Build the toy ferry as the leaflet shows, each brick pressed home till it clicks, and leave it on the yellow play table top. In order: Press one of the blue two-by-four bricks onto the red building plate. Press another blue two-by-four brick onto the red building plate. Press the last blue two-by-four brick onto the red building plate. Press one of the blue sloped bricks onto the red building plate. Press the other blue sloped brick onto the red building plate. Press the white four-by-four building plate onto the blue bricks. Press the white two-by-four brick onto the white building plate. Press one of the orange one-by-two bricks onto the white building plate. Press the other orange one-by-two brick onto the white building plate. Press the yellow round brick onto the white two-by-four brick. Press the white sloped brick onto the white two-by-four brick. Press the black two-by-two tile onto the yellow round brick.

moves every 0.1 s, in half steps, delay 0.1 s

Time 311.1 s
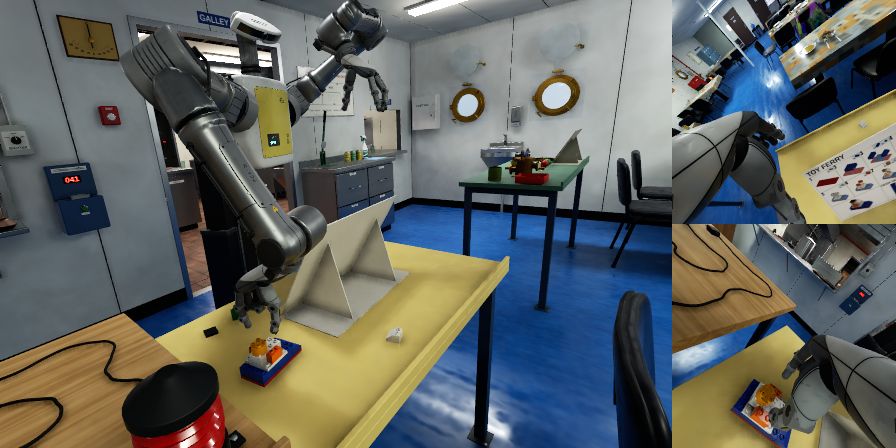C515 R459590397499600501410498543029t513519634i516583635m506547580r489544571e440470394 L525483508493599508415490551104t509510633i525388635m506387635r489387631e543412595

R576488525498456502500e577504515
R576494525498454500500e580502519
R572496524500452500500
R568500524500452502500
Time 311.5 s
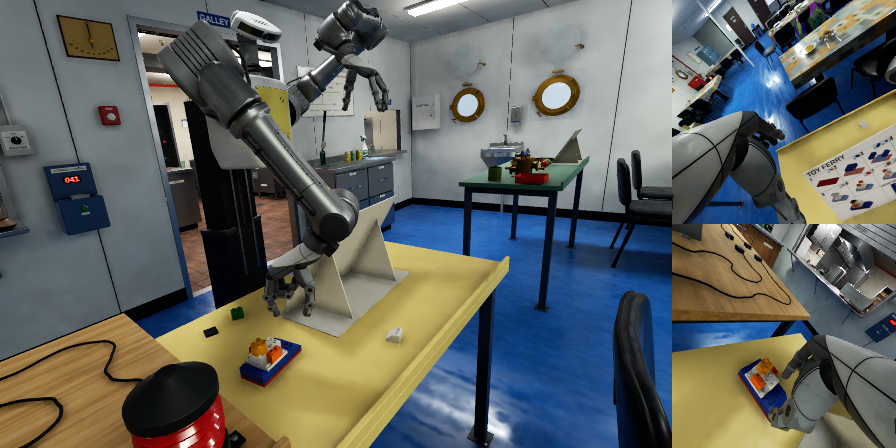C515 R477586402498600500400498509029t513519634i516583635m506547580r489544571e454469397 L526483508493599508415490551104t509510633i525388635m506387635r489387631e543412595

R566502524498454500500
R566506524498454500500
R566508524498452500500
R568510524498452500500
